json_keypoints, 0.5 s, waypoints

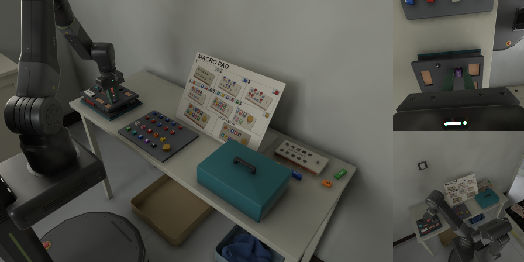R 433 201 68, 0 0 -100, -100 -2 0, 21. Base. Camera -122 -829 759, 57 54 -62, 68 -73 -1
{"arm": {"points": [433.0, 201.0, 188.2, 453.4, 201.3, 68.2, 412.4, 200.5, 68.2]}, "base": [0.0, 0.0, 0.000]}

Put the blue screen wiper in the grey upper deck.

{"arm": {"points": [421.4, 200.0, 226.8, 441.8, 200.3, 106.8, 400.9, 199.5, 106.8]}, "base": [0.0, 0.1, 0.000]}
